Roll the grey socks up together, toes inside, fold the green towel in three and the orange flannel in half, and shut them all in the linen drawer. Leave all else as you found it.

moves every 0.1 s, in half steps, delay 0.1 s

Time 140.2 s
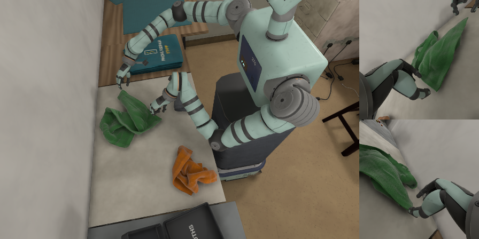C559 R417688412484595472445468423019t513518605i513561605m505537562e494634482 L467686368494600498588506547021t513484604i513437605m506464563e533680329

R487502511500488506500 L511498507499482498500e501498531
R495500504501494504500 L507498502499490498500e499498515
R499496498
hold
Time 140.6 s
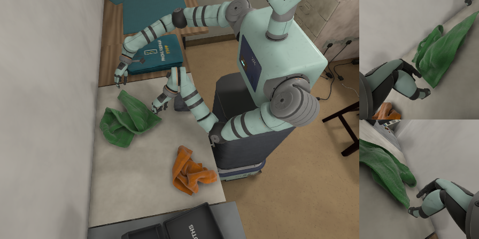C559 R414689415483594470453466419019t513518605i513561605m505537562e494641479 L468686370496600497582505557021t513484604i513437605m506464563e534680337

R504496499500500500500
R504496499
hold
hold
hold
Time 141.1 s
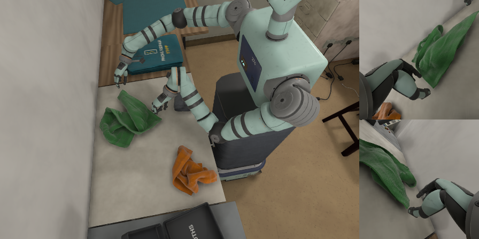C559 R414689415483594470453466419019t513518605i513561605m505537562e494641479 L468686370496600497582505557021t513484604i513437605m506464563e534680337

R503494497 L501496497
hold
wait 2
Le483490478
Le465476457
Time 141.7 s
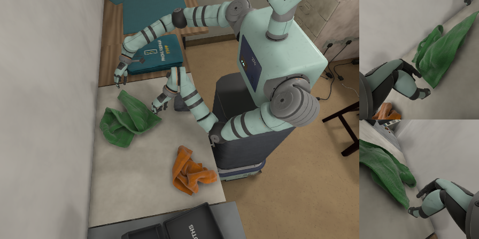C559 R414688414483594470453466419019t513518605i513561605m505537562e494640479 L468686370496600497582505557021t513484604i513437605m506464563e534680337

Le458466446
L501496497e453458444
Le448446441
L502496499e443428440
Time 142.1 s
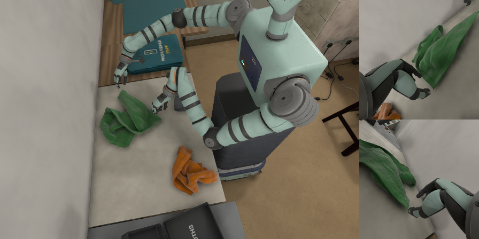C559 R414689414483594470453466419019t513518605i513561605m505537562e494640479 L468686370496600496582506557021t513484604i513437605m506464563e526674327

L503496501502500499500e438408442
L504496499e440394450
Le459420469
hold
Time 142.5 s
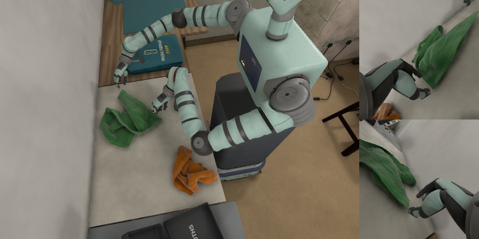C559 R414689414483594470453466419019t513518605i513561605m505537562e494640479 L468686370495600496582506557021t513484604i513437605m506464563e513655315

hold
L504494499
hold
Rt500501500i500499500 L501498497
